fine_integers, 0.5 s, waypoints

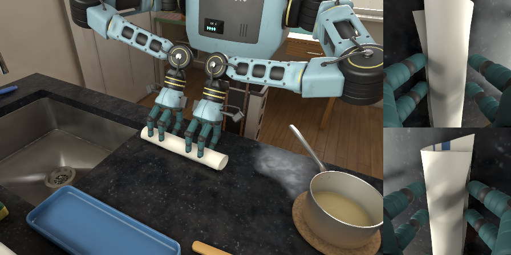R 391 -68 32, 46 -3 -89, -89 4 -46, 44, tips 19 -31 131, 19 29 131, -19 29 131, -19 -30 131. L 398 58 31, 46 -2 -89, 89 -5 46, 44, tips 18 30 131, 19 -30 131, -19 -30 131, -19 30 131. Base. Camera 881 293 485, -71 -39 -58, -48 88 1
39072,-6796,3156,-19152,20099,-4958,4421,1862,-3093,13096,1857,2948,13119,-1857,2920,13104,-1857,-2961,13123,39763,5761,3124,20050,19053,4658,4369,1833,3038,13139,1857,-2952,13091,-1857,-2961,13115,-1857,2960,13096,0,0,0

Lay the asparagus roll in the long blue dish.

39771,-6809,3184,-22804,23949,2987,5229,1863,-3429,13112,1857,3405,13133,-1857,3402,13120,-1857,-3369,13141,40397,5706,3159,24018,22923,-2957,5182,1834,3397,13111,1857,-3386,13086,-1857,-3431,13110,-1857,3431,13091,-2,6,2
